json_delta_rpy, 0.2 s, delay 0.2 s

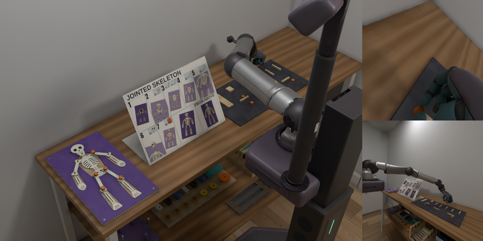R 639 -432 41, 0 0 -100, 15 -99 0, 3, tips 18 33 106, 18 58 109, 7 44 67, -10 40 60, -22 40 54. Base. Camera -560 1057 1364, 57 -49 -66, -65 -76 0

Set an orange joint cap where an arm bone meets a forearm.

{"arm": {"position": {"x": -30.0, "y": 38.5, "z": 4.3}, "rotation": {"roll": -0.1, "pitch": -0.2, "yaw": 2.5}, "grip": 0.00, "ring": {"ring_x": 0.1, "ring_y": 0.7, "ring_z": 1.2}}}
